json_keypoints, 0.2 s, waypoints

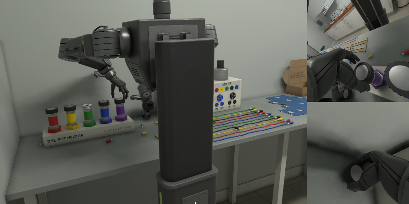R 576 -136 32, 0 0 -100, 84 -54 0, 52, tips 13 7 105, 20 72 105, 5 72 105, -8 33 51, -18 33 45. L 484 61 192, 1 0 -100, 80 60 0, 66, tips 13 0 105, 20 -78 105, 6 -79 105, -8 -33 54, -18 -33 49. Base. Camera -825 452 528, 88 -40 -27, -43 -90 -4
{"right": {"points": [575.7, -135.9, 152.5, 545.1, -116.6, 32.4, 606.2, -155.4, 32.5], "thumb": [13.0, 7.0, 104.6], "index": [19.8, 72.0, 105.0], "middle": [5.2, 72.1, 105.2], "ring": [-8.1, 33.1, 50.6], "little": [-17.6, 33.0, 45.3]}, "left": {"points": [482.8, 61.1, 311.9, 518.1, 86.4, 192.0, 449.4, 34.7, 191.7], "thumb": [12.7, 0.0, 104.7], "index": [20.0, -78.3, 105.5], "middle": [5.5, -78.9, 105.4], "ring": [-8.4, -32.8, 53.9], "little": [-17.9, -32.9, 49.1]}, "base": [0.0, 0.0, 0.000]}

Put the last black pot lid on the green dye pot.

{"right": {"points": [570.9, -114.8, 192.6, 545.1, -101.8, 72.6, 596.6, -128.0, 72.6], "thumb": [13.7, 25.5, 102.7], "index": [18.9, 63.3, 104.5], "middle": [5.2, 60.9, 103.3], "ring": [-8.1, 33.2, 49.9], "little": [-17.3, 32.9, 44.1]}, "left": {"points": [471.6, 85.6, 333.9, 504.1, 114.9, 214.1, 440.9, 55.8, 213.7], "thumb": [13.0, 0.4, 104.6], "middle": [5.6, -79.0, 105.4], "ring": [-8.4, -33.8, 54.8], "little": [-17.8, -32.8, 49.8]}}
